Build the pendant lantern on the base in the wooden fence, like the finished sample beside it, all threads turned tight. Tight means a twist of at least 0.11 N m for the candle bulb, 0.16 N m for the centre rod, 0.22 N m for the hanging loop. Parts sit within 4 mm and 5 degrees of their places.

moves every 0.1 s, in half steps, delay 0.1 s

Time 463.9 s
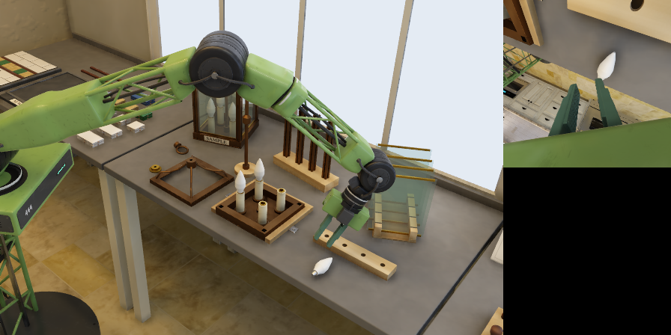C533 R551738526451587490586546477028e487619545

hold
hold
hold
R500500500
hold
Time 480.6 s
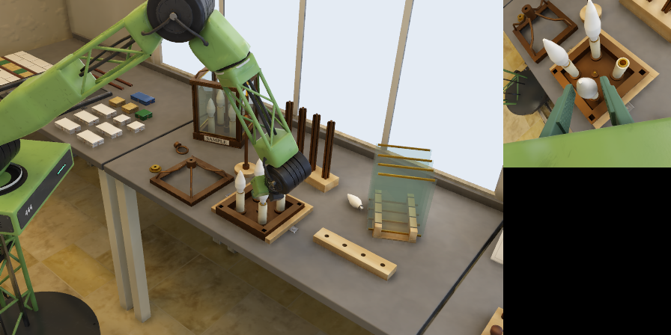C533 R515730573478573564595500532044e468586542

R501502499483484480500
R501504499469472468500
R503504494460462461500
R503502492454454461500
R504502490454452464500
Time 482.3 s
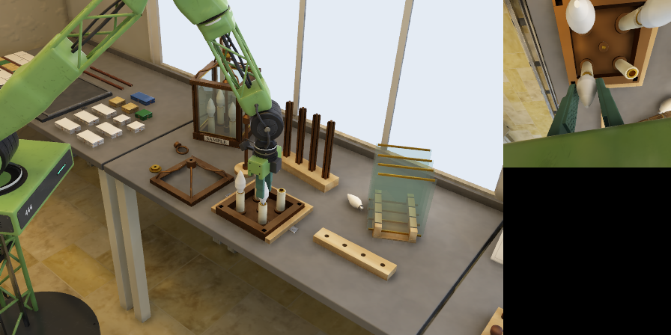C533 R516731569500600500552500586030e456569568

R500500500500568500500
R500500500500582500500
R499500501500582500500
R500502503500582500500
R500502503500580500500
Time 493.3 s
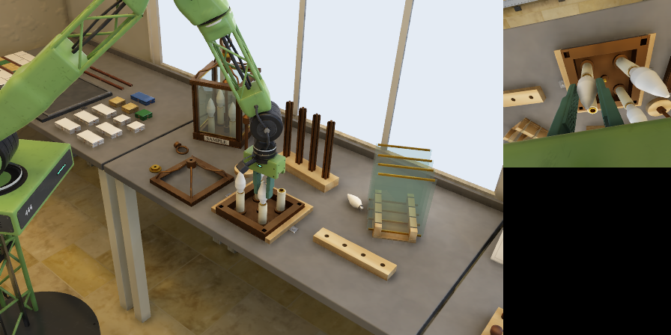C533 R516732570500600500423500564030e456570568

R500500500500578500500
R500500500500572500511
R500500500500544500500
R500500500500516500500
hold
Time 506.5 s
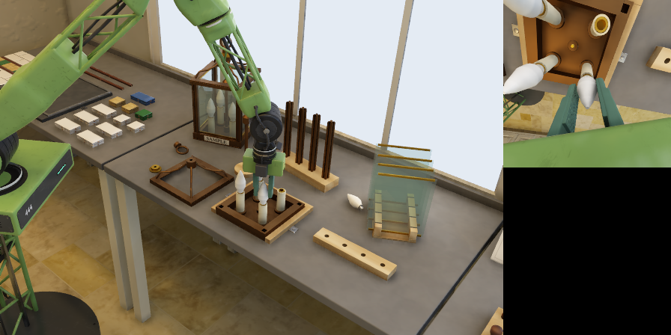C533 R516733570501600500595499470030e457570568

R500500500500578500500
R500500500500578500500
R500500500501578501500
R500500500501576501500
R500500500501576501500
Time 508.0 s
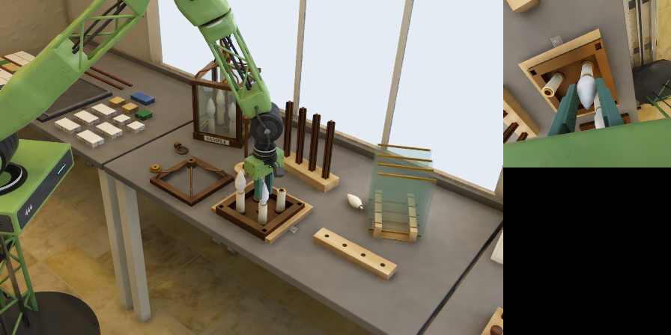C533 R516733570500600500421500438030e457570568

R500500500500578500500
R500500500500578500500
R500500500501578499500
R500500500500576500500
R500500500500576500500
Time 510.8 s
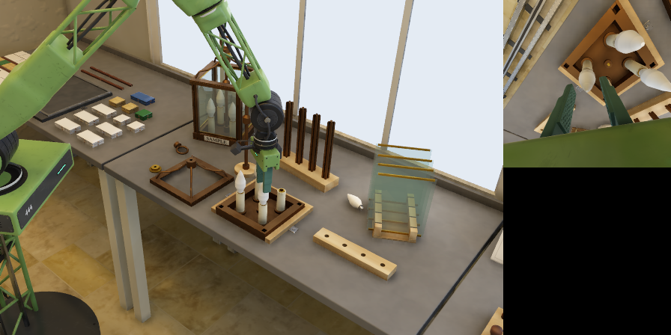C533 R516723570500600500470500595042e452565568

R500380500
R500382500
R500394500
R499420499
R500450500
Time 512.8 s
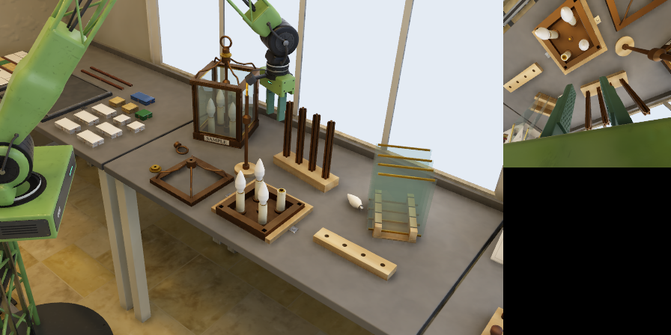C533 R525688611500600500444500583042e443547583

B520476555
B514480543
B509487528
B504495513
hold
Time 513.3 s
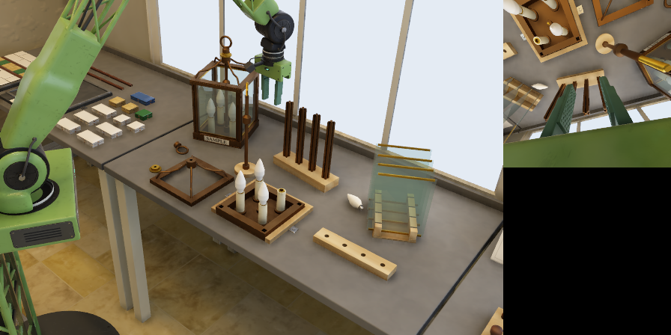C533 R523688632500600500431500573042e447547592

hold
hold
hold
hold
hold
hold
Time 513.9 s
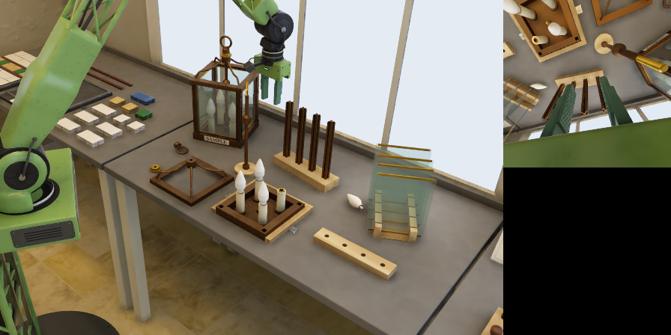C533 R523688632500600500431500573042e446547593

R509504495500486500497
R517510489500468497500
R530518482499450496500
R536520477499438496500
R540524475499430496500
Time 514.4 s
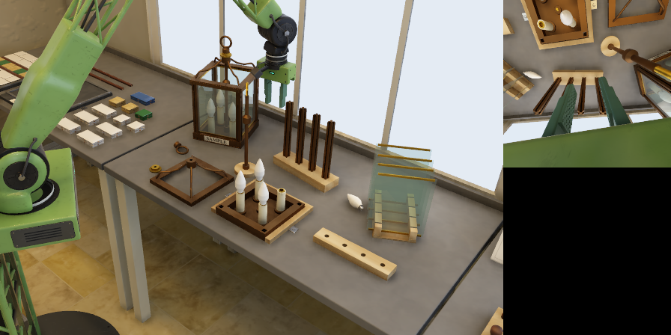C533 R527691629502600500414502551039e449548592

R543524475497428494500
R543524475496426496500
R542526474496426496500
R540524475496428496500
R540524475494428494500
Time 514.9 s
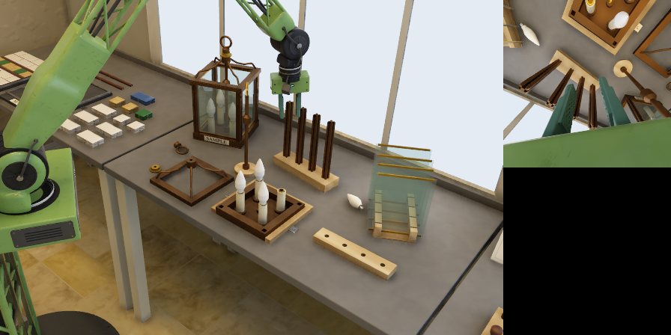C533 R538697623506600500401506486039e457553590

R543524475494426494500
R542524474494426494500
R542526474492426494500
R542526474492426494500
R540524475492426494500
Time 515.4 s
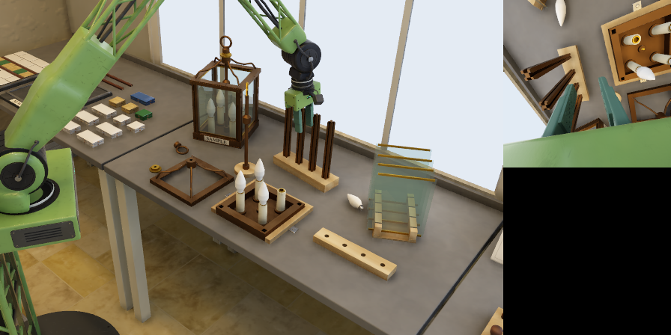C533 R549704616511599499433507426039e465559588

R540524475492426494500
R541528477489428494500
R540528475489428494500
R539528477487426496500
R539528477487426496500
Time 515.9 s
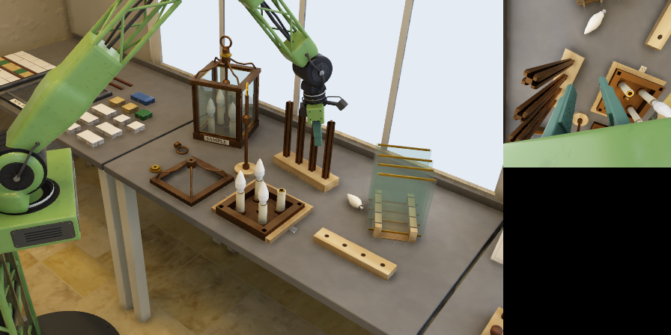C533 R560711609516599500495500400039e473565585

R540528478487426496500
R536530477486426494500
R534532478486426494500
R536532479485426495500
R536534477485426495500
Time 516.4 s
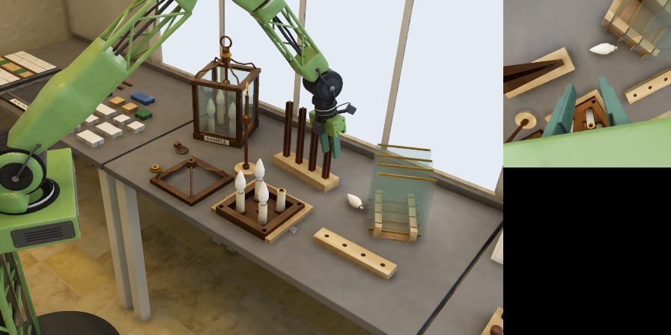C533 R570719603520598500560488421039e481572582

R536536479483426494500
R533536479482426495500
R534538481482428495500
R536542479482428495500
R534544478482428495500
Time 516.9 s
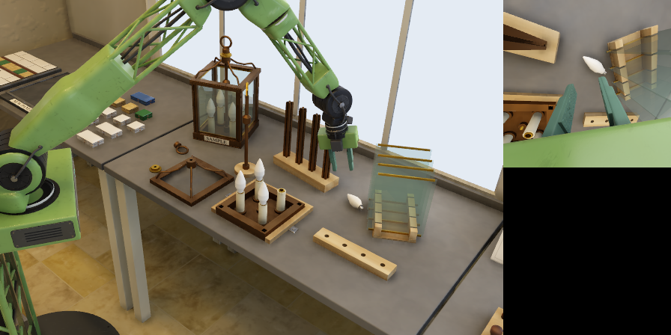C533 R580729597524597499595476479039e489580580

R534552481482430498500
R534554484483438497500
R528550489487456498500
R517538492493476498500
R510522496497490500500
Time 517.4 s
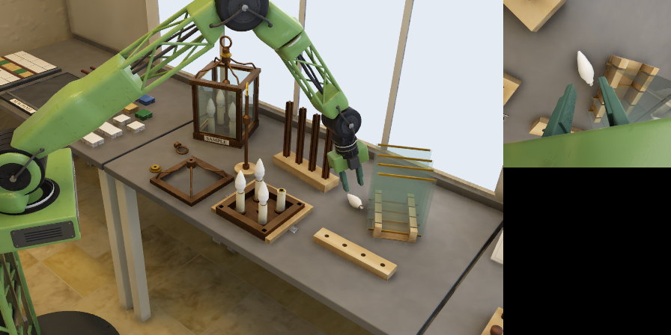C533 R588742593526597499591476533039e498592578

hold
hold
hold
hold
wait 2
R500518506
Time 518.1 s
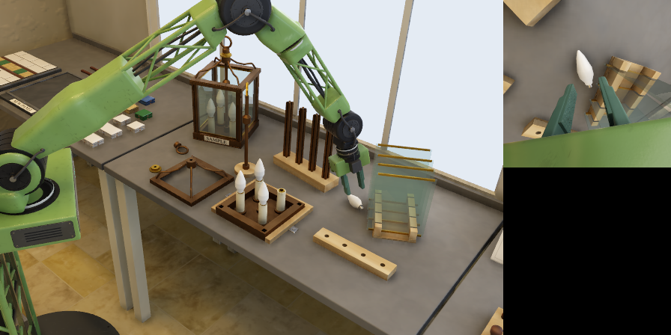C533 R589744593526597499590476536039e500594578

R503538509500498500500
R507552507
R511550503
R511542500
R508530500
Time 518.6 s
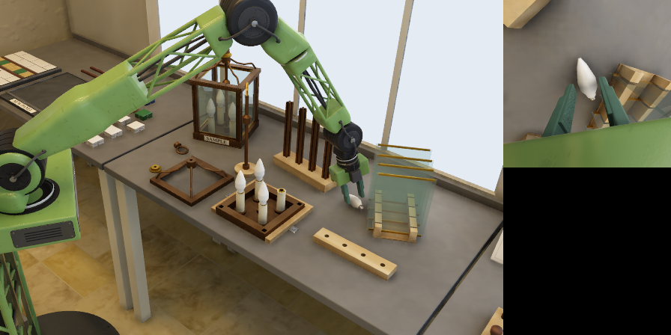C533 R590755594526597499590476536039e504601579

hold
R500504500
R500500500500500500488
hold
hold
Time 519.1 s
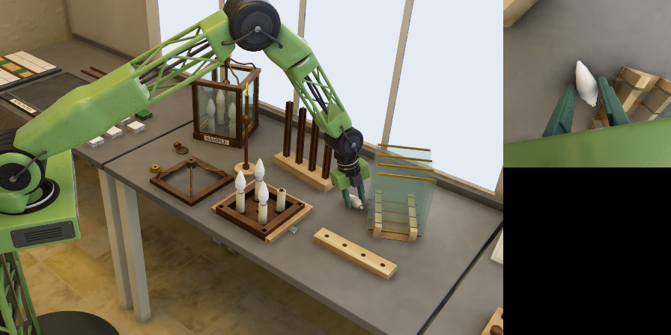C533 R591758594526597499590476536035e505605579

hold
hold
hold
R499482499501498499500
R496466499501494499500
R486462491501484499500
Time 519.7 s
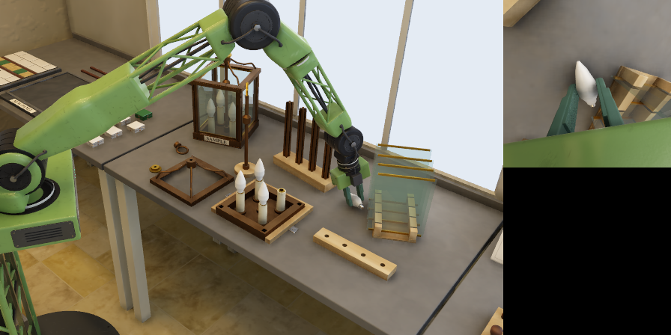C533 R591755594527596500589475537031e505604579

R478476488501474501500
R472488485501468501500
R471496487501466501500
R469502485500466500500
R472500482499468499500
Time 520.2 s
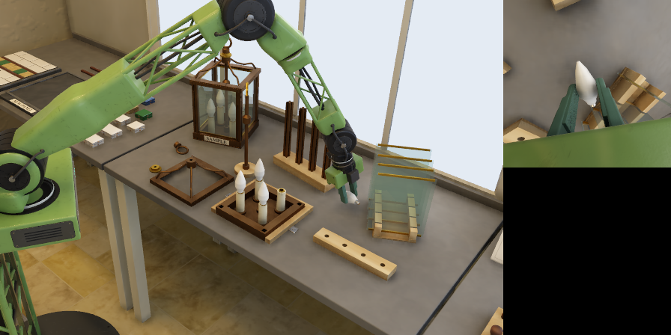C533 R584751591525596508577475559031e502596574

R472502482499468499500
R472508485499470499500
R479520490500478500500
R489530494500488503500
R497528497
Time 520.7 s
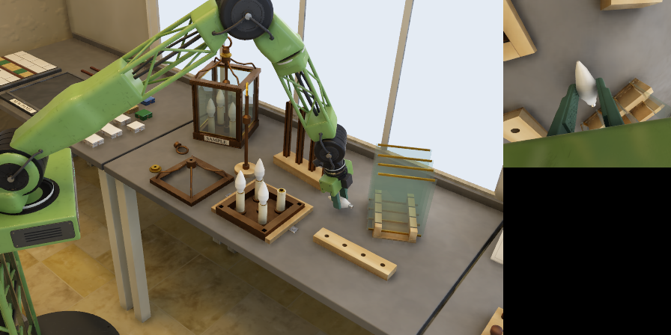C533 R577753587524596513560475576031e501594569

R499514499
R499506499499500499500
R500508500
hold
R500502500500500500513
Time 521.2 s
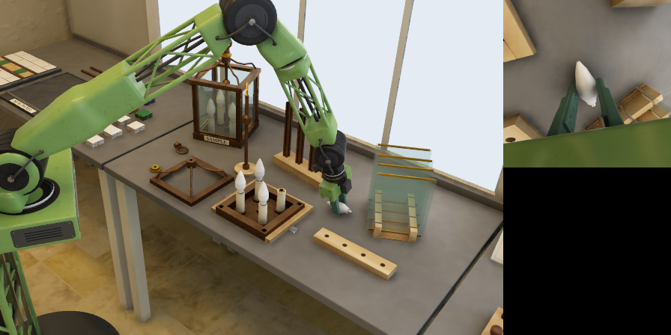C533 R577757587523596513559476577031e503597569

R500500500
hold
hold
hold
hold
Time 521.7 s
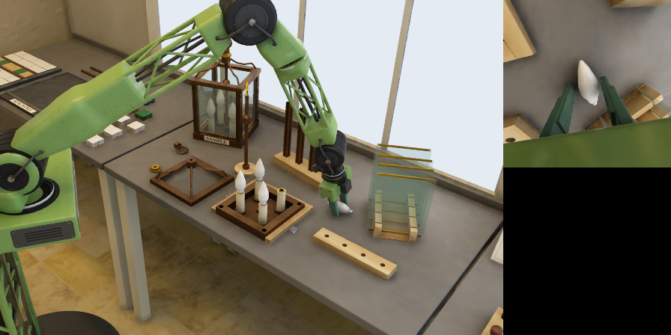C533 R577757587523596513559476577044e503597569

hold
hold
hold
R494482497
R490460496500500500504
R486436494499500501500
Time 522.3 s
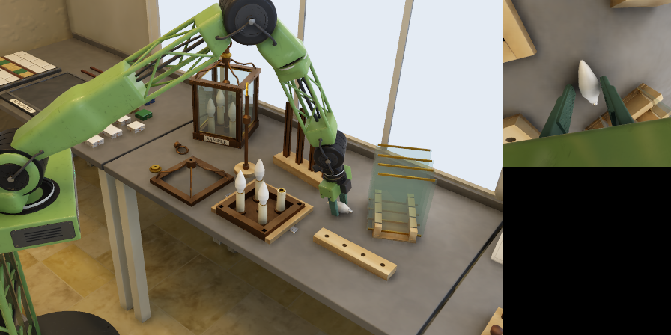C533 R577756587523597513560476577044e502596569

R483428497494500503500
R483434503490502504500
R486446505486504505500
R489458505482504504500
R490462504479504501500
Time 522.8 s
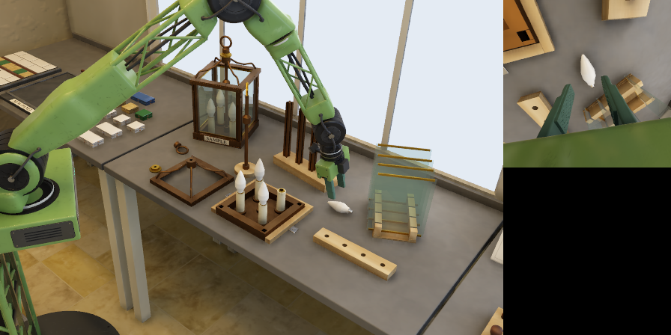C533 R573740586521598506561482577048e493584571

R491466505477504500500
R491474505475504497500
R491480503472504494500
R493484504472504491500
R493486504472504488500
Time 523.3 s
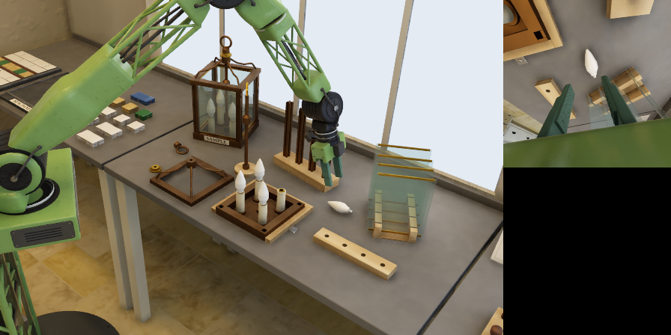C533 R570731588522596484564498577048e488579580

R494488506473504484500
R494490506473502481500
R496492507476500478500
R497496508479498476500
R498496510481496474500
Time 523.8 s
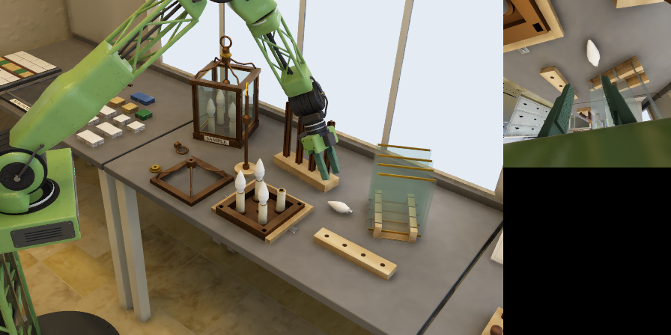C533 R569728589535585461566507575048e484579591

R498502513485494473500
R497508514489492472500
R496524513495490474500
R498542513498490480500
R503562506
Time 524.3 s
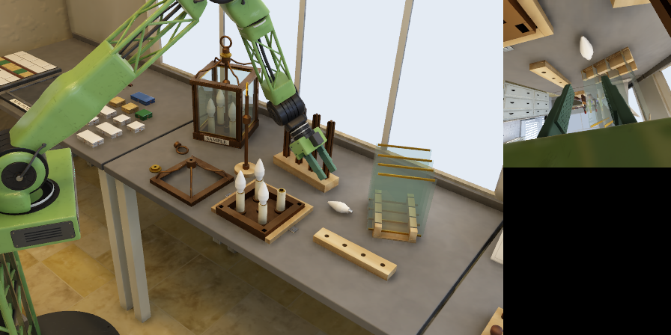C533 R568730592557569455562500578048e484583600

R506578497497498500500
R510568490497502503500
R513544488
R509520492
hold
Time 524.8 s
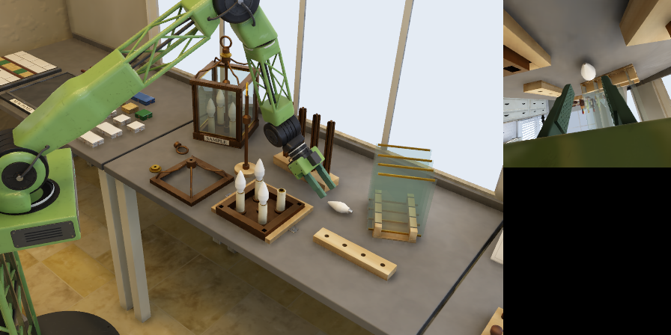C533 R570746591559566455561500579048e493596604

hold
R500500500
hold
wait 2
R514512495500502503500
R529526486
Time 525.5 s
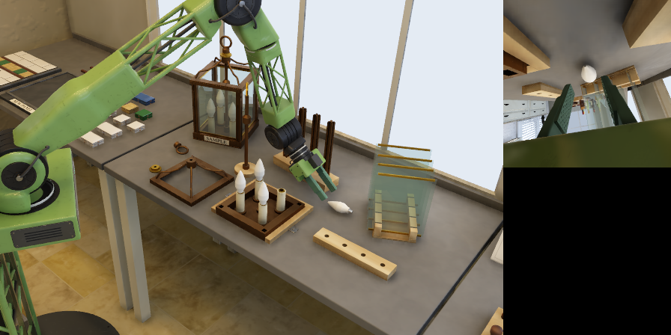C533 R570747591559567455561500579048e493597603

R537536478
R533534477
R526528481
R517522486
R510508493
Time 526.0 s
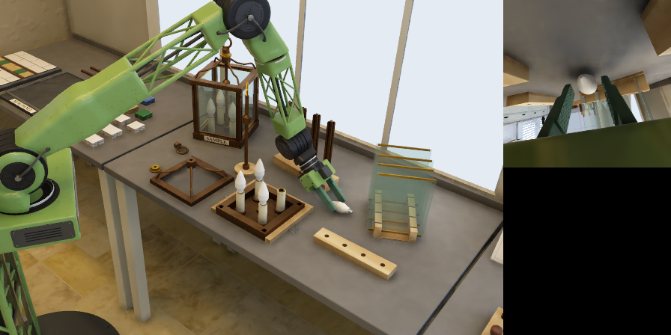C533 R578755586558567454562500579048e500605600

hold
hold
R500500500500500500480
R500500500
hold
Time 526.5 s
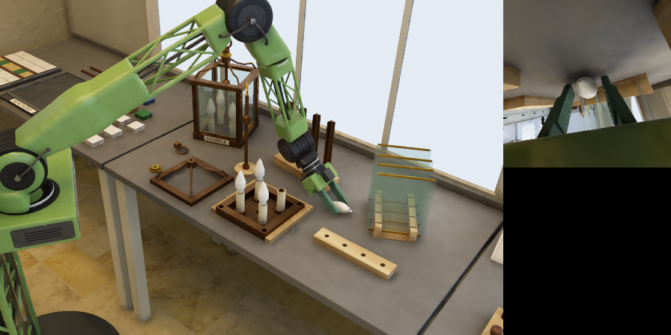C533 R579756585558567454562500579044e501607599

hold
hold
hold
R500480500501500499497
R500454500500500497497
R500422500502500493500
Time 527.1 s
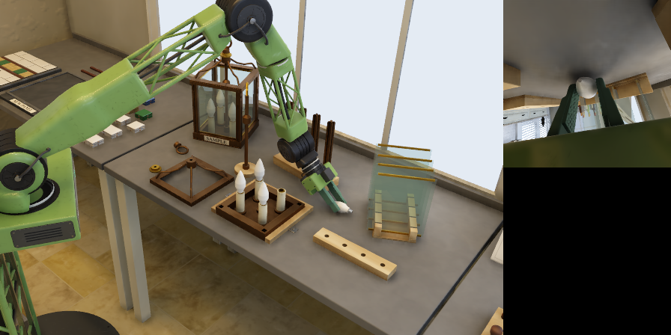C533 R579755585558567455562500579031e500606599

R501406501502500493500
R496408499500504497500
R487424496497508503500
R473446492493514510500
R461462488491518520500
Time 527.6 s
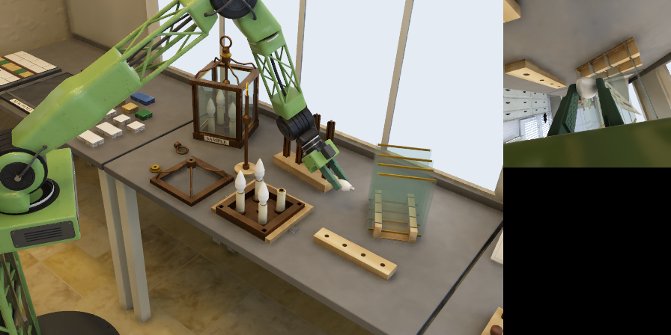C533 R578733585559566453564498577031e491589596

R454478489492520527500
R454484489497522531500
R452490493502522534500
R452496493508520537500
R451496495512518538500
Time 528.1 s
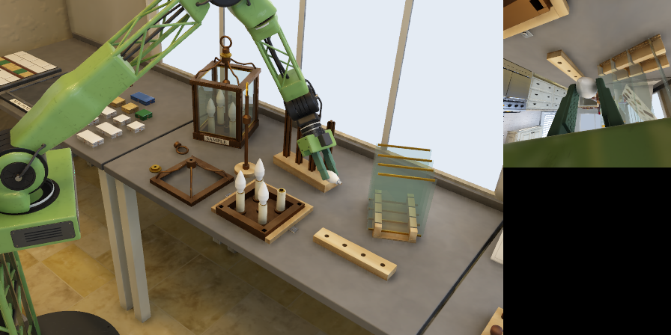C533 R566727582533574442574518565031e486583596

R449498496518518539500
R450498500523518539500
R452498502529516539500
R450498503535516536500
R452496505540514533500
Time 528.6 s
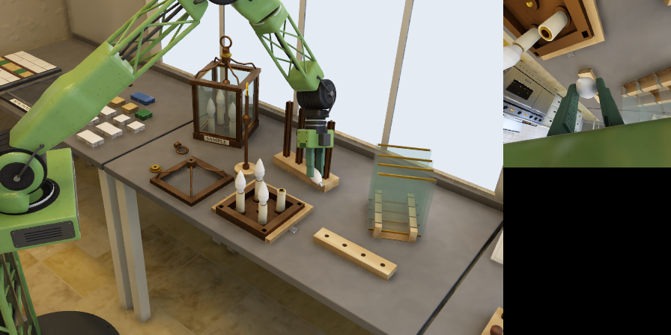C533 R553725582496589454575533558031e486580588

R455494508545514532500
R456492509549512531500
R456494512553512526500
R456494512558514522500
R459494512559516518500
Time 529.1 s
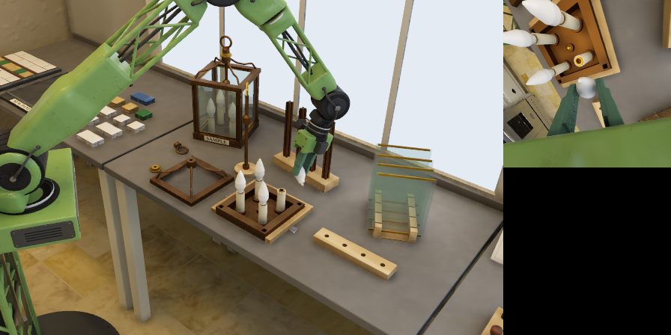C533 R540724585468594495573528562031e487576573

R463496511559518515500
R466502511558520511500
R470510509554520507500
R477518505539516506500
R486522503523510506500
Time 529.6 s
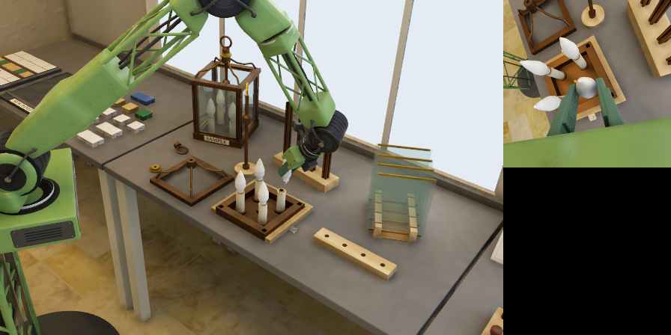C533 R531723588461579547581504559031e490578555

R493516501511504503500
R497506500
hold
hold
hold
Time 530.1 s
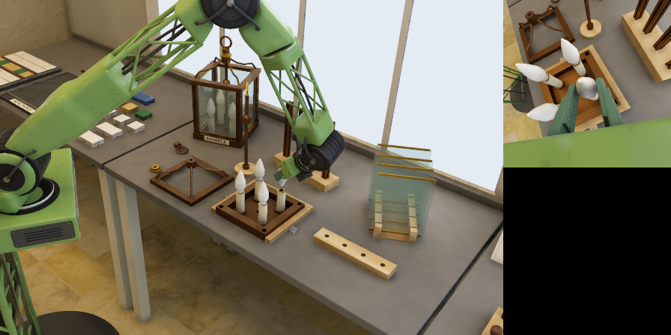C533 R529726589462573557583500556031e493581551

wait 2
R500504500
R499508499
R499510499
R499510499
R500512500
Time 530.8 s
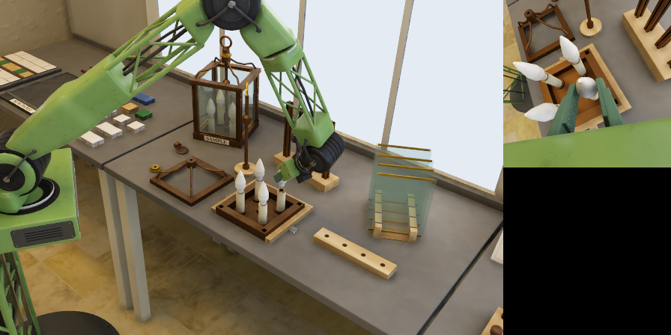C533 R529728589462573557583500555031e494582551

R500512500
R500512500
hold
R499504501499500501506
R499500501500500500500
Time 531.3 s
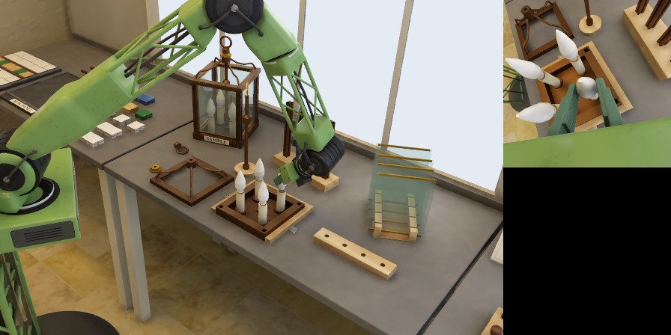C533 R529730589462573557583500555031e496584551

hold
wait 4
R497500500500500500513
hold
hold
hold
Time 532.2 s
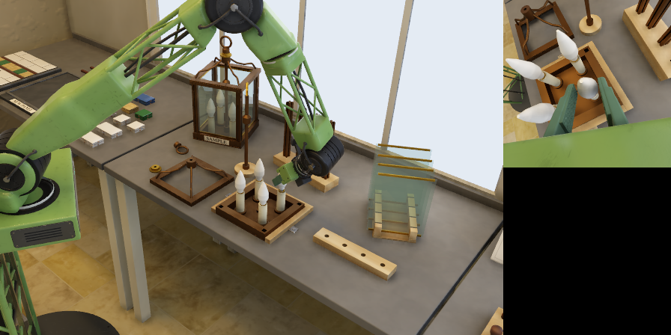C533 R529730589462573557583500555043e495584551

R503500500497496494500
R501502499492488483500
R501504499485478470500
R503504497477468459500
R501504496470458451500
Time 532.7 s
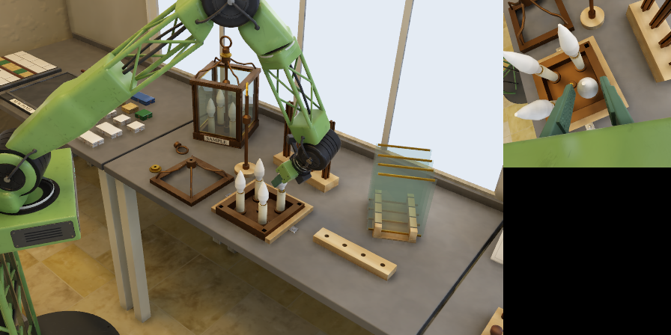C533 R529731588467580550578494562044e492580554

R503502494464452448500
R506502494463452455500
R506500494467458465500
R506500494471466473500
R501498496476472478500
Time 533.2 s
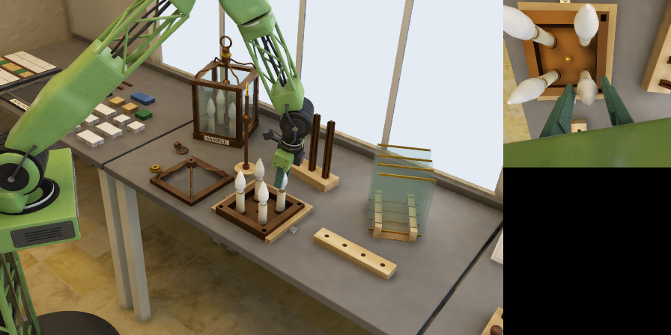C533 R530732587490599514543492590044e480568568

R503498500482480487482
R501500499
R501500499497498497500
hold
hold
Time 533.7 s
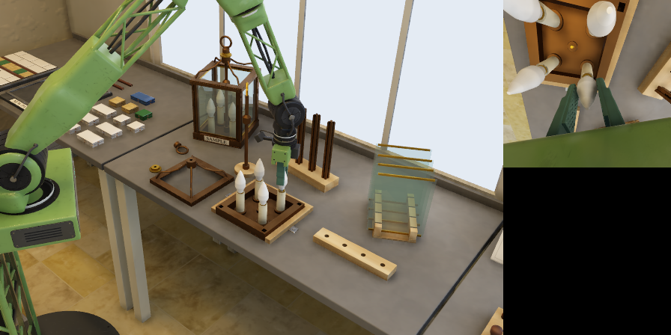C533 R530732586500600500528500596031e477566574

hold
hold
hold
R500500500500534500500
R500500500500568500500
R500500500500582500500
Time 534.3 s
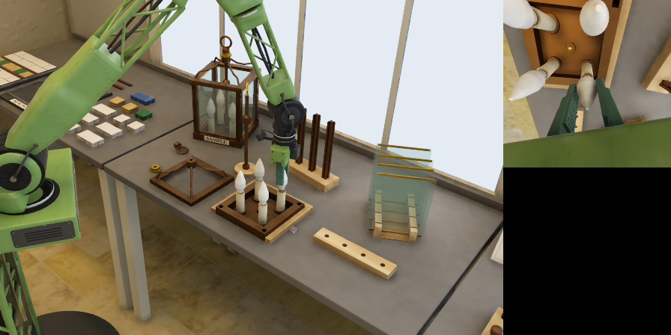C533 R530732586500600500544500590030e477566574

R500500500500582500500
R500500500500582500500
R500500500500584500500
R500500500500584500500
R500500500500582500500
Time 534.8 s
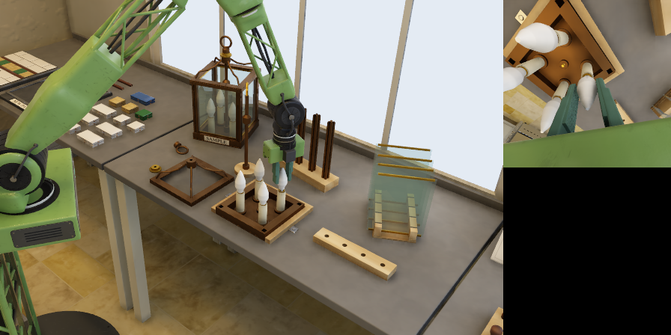C533 R530732586500600500594500534030e477566574

R500500500500582500500
R500500500500582500500
R500500500500582500500
R500500500500582500500
R499500499500584500500
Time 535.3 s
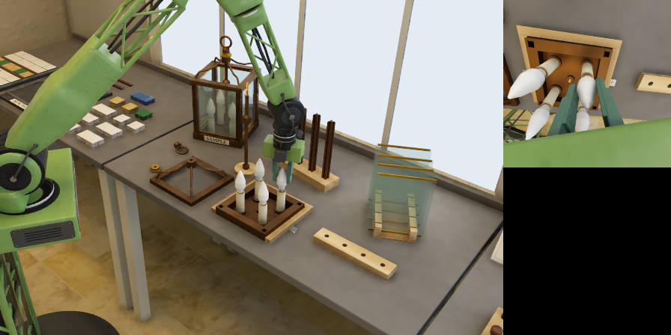C533 R531732586500600500591500459030e477566574

R499500499500584500500
R499500499500582500500
R500500500500582500500
R500500500500582500500
R500500500500582500500
